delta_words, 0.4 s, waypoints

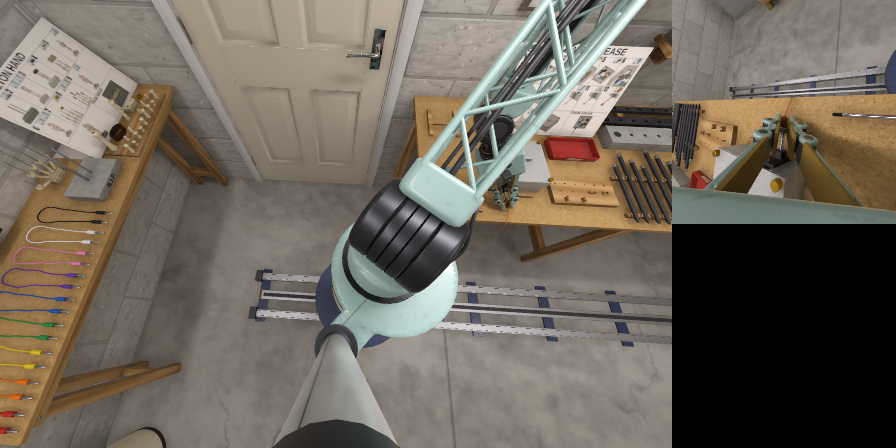R 605 770 385, 55 78 -31, -80 60 8, 12. Base. Head -45 69. Camera 1627, 0 93 36, 100 0 0

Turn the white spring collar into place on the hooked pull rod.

R left 1 up 1 away 1 tipaway 0 open 10 B500500500
